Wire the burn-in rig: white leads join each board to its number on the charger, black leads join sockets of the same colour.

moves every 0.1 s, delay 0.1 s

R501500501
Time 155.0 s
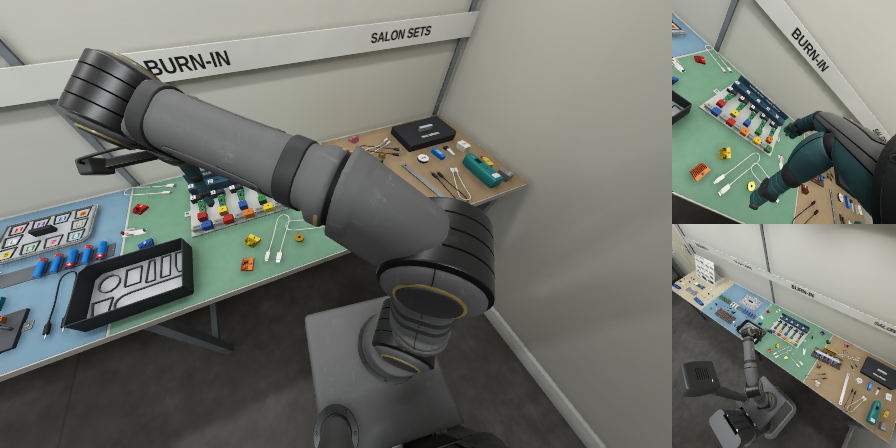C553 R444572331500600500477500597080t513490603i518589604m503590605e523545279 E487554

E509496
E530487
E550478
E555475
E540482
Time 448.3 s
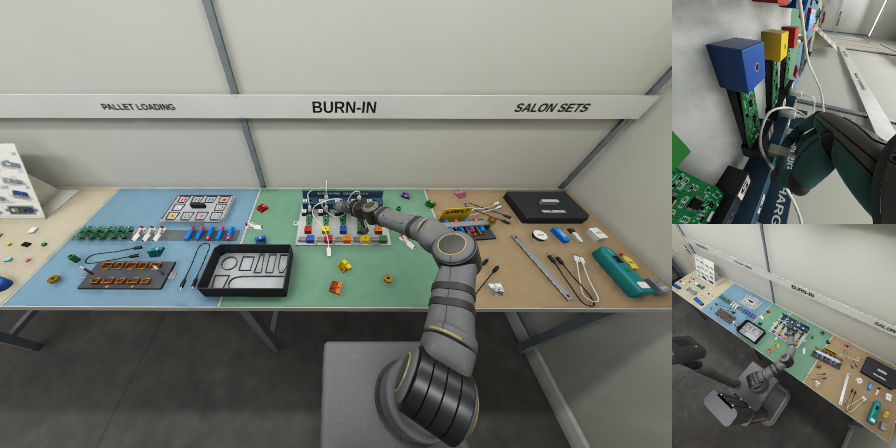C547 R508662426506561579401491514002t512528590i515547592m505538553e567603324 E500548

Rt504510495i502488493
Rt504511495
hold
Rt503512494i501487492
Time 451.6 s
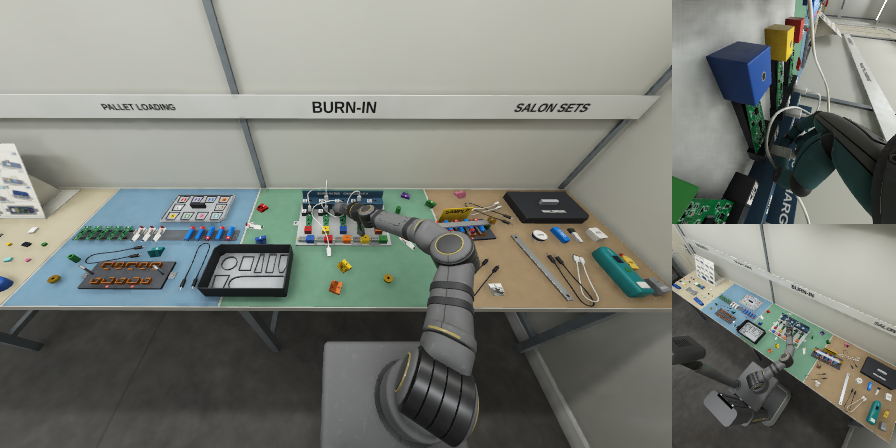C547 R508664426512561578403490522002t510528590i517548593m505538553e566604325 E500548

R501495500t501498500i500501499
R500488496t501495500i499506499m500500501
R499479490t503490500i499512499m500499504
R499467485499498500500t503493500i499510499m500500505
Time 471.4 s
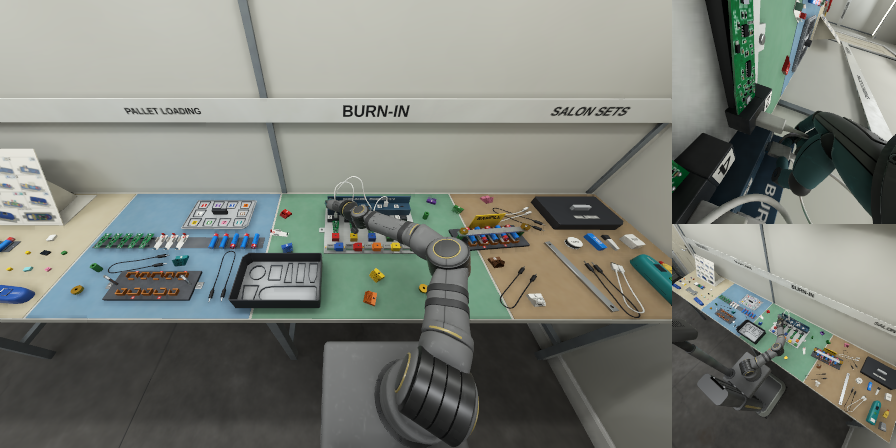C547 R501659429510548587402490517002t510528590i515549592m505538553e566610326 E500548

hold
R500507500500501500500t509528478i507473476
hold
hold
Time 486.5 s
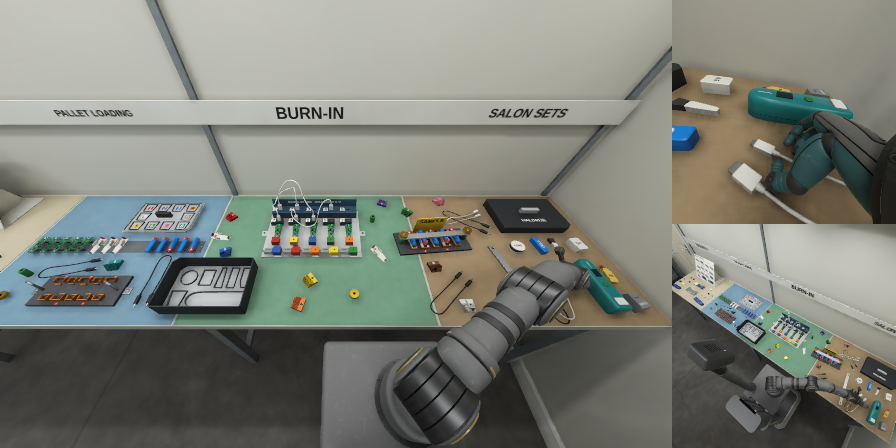C547 R693674347519584551593500464014t514521590i514558591m505537563e594603301 E500548

R503501508
R503500508
hold
hold
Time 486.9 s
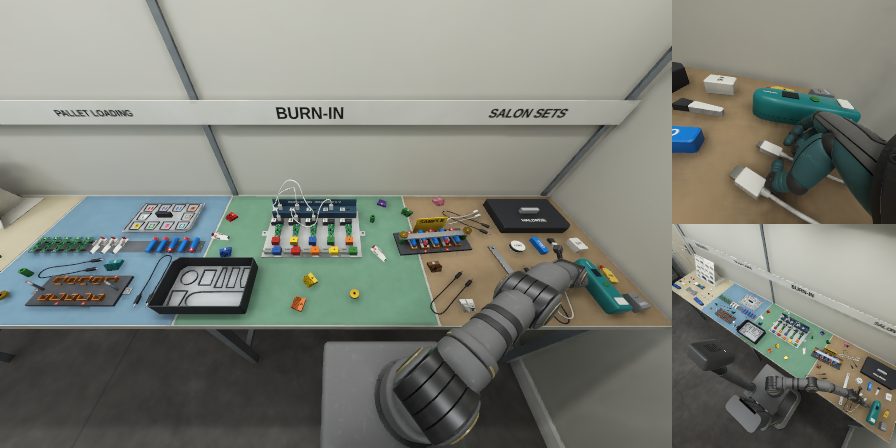C547 R695674350519584551593500464014t514521590i514558591m505537563e595608301 E500548

hold
hold
hold
Rt501500501
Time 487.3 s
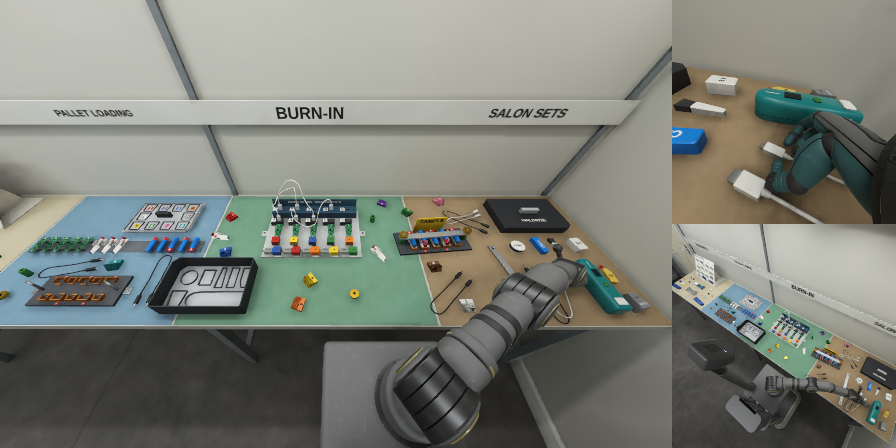C547 R695674351519584551593500464014t514521590i514558591m505537563e595609301 E500548

R500501501
hold
hold
R500501501
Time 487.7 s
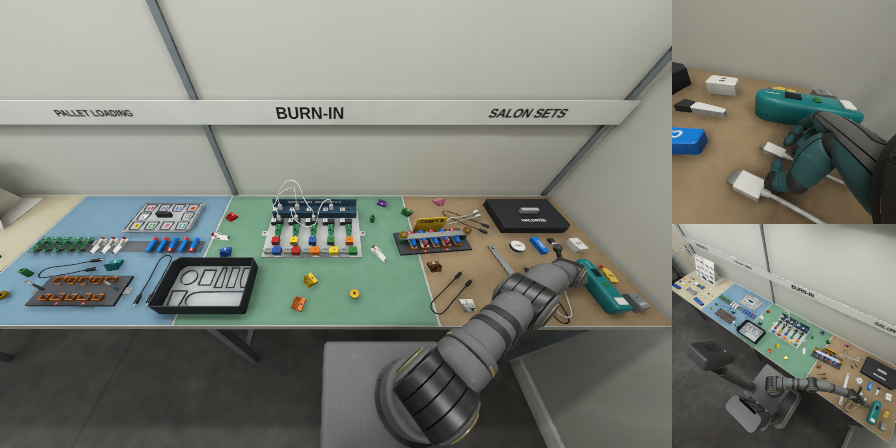C547 R695674351519584551594500465013t515521591i514558591m505537563e595609301 E500548

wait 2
R500502502t500502500i500498501
Rt500505500i500495501
hold
Ri501495500
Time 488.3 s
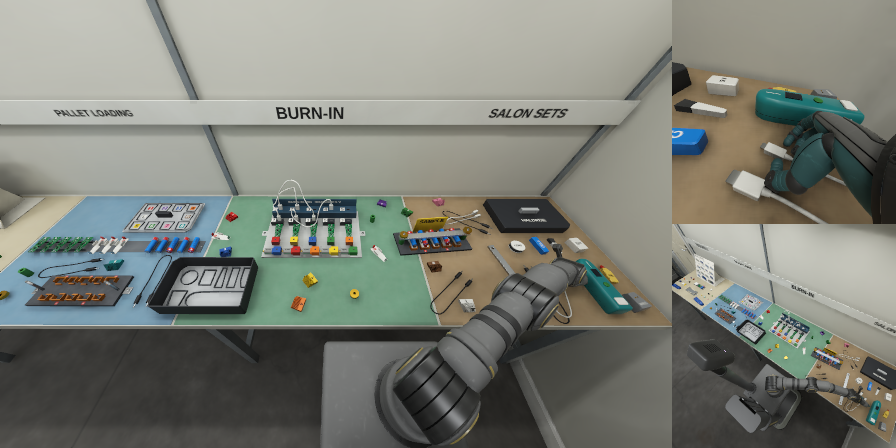C547 R695674351519584551594500465011t515522591i514556592m505537563e595610301 E500548

Ri501495500
Rt500502500i501495500
Ri500495500
Rt500502500i500495500
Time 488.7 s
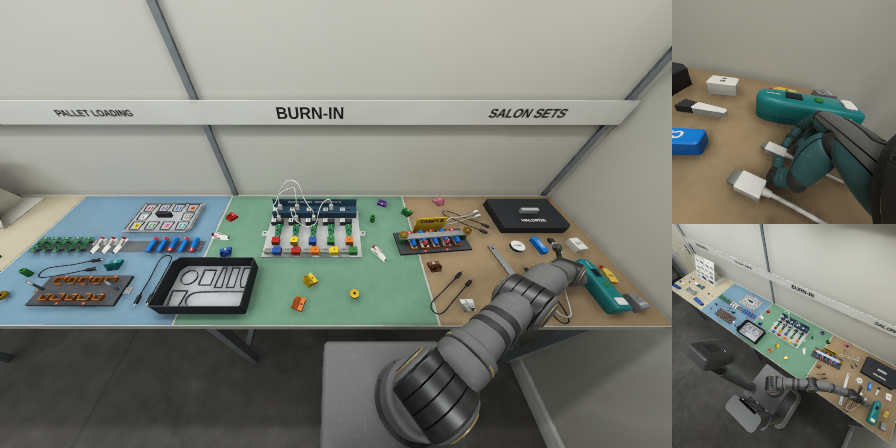C547 R695675351519584551593500465005t515526590i515551592m505537563e595610301 E500548

Rt500499500i500499500
R499500501t500504497i501495497m500500498
R499491501t501510494i502490493m500500497
R499479501t501514493i503487492
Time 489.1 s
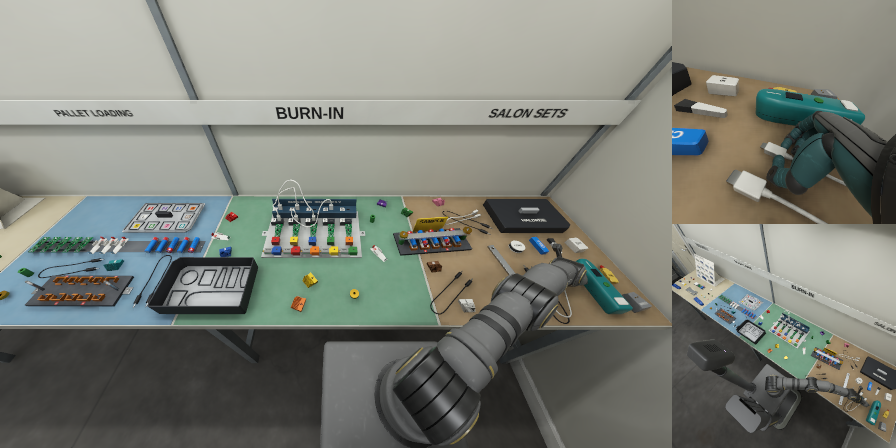C547 R695675351519584551593500464003t515527590i515549591m505537562e595610301 E500548

R498462500t501509496i502491495m500500497
R497451499t500505498i501495497
R496441499m500500497
R495436499499497500500e493457490
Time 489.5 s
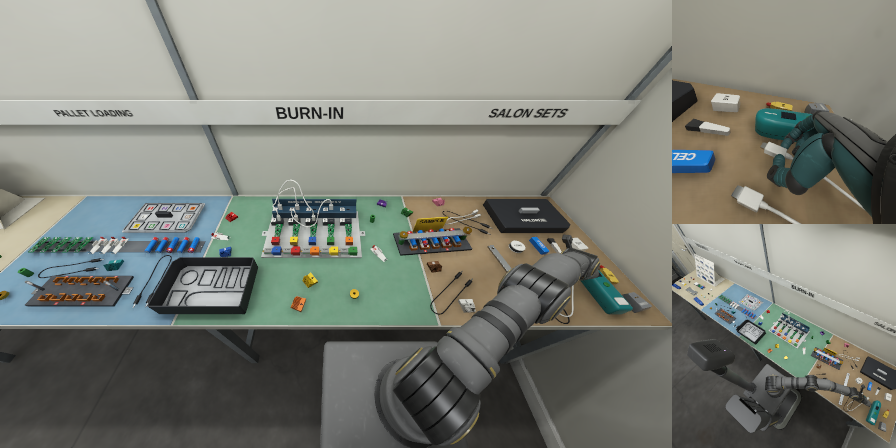C547 R694661351519584551593500464003t515527590i515549591m505537558e593600301 E500548

R493434498495492500500m500500497e495459484
R491434497491486500500t500506498i501493497
R488435496489482500500
R485435495489481500500m500500498
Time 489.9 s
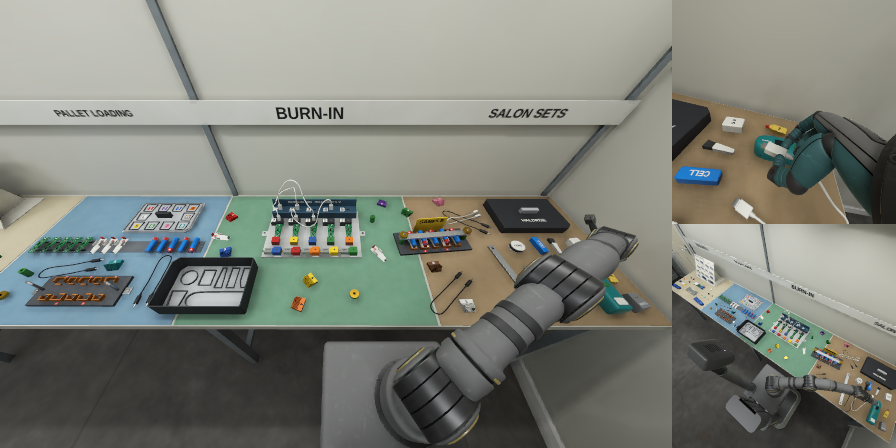C547 R692639350514587547597498475003t515527590i515549591m505537555e591586297 E500548

R482436494489481499500
R479438492489481499500m500501498
R476439491490481499500t501508497i502492496
R474441489490482499500
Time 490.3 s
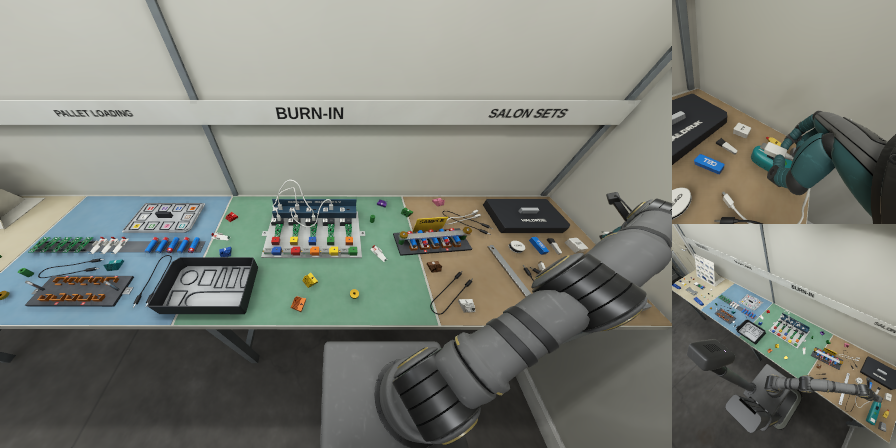C547 R685616347505593537600495498003t515527590i515548592m505537553e588575290 E500548

R472442489490482499500t501509496i502491495
R471443489490482499500t501510495i501490494
R471442489491482499500t501512494i501488493
R470442490491482498500t502513494i502487492
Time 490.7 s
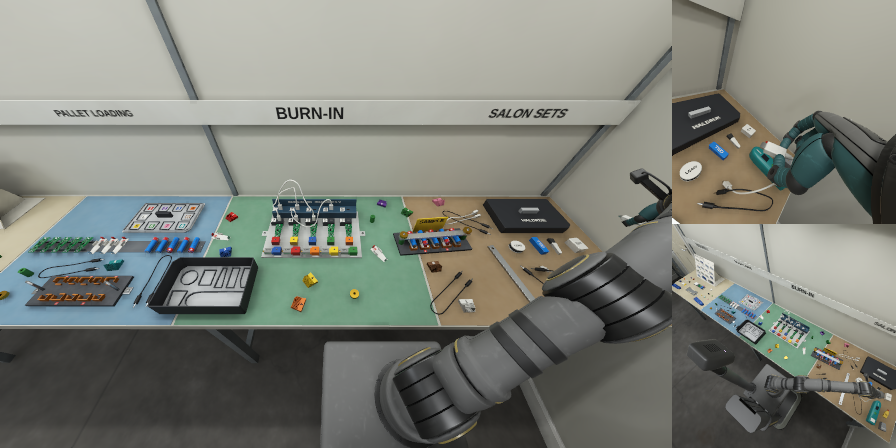C547 R675596343500597526598494521003t515527590i516548592m505538553e583566285 E500548

R467445492490481498500t502515492i503486490
R464451495490480498500
R467462499490480498500
R474473501491481498500
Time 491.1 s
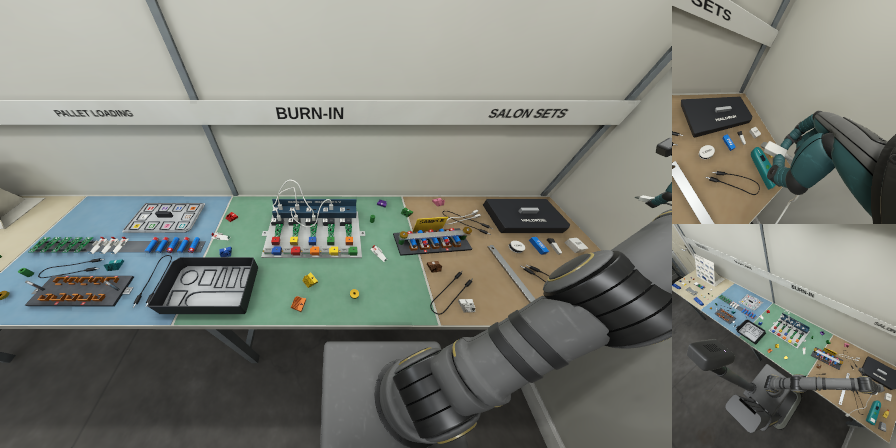C547 R663577340498599514590495544003t515527590i515548592m505538553e580563283 E500548

R484486503494487499500
R493494502t501513493i503487492
Rt501508496i502491495
R500500500500500500500t500506497i501493496
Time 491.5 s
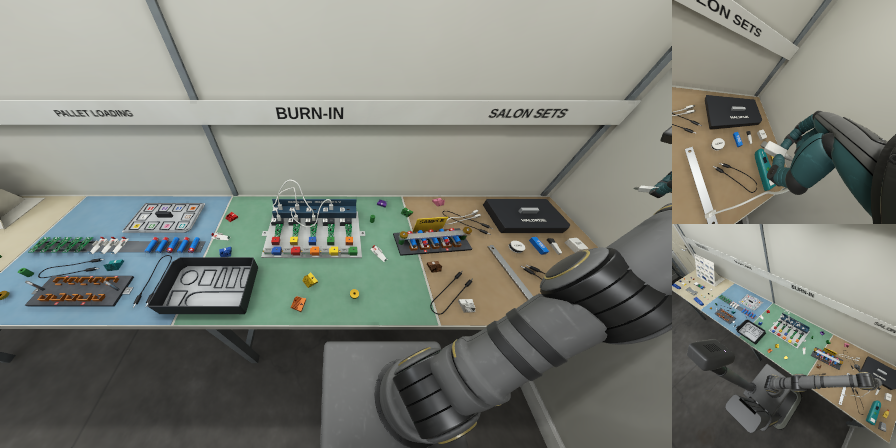C547 R658571340498600507582498557003t515527590i515548592m505538553e580563284 E500548

hold
hold
hold
hold
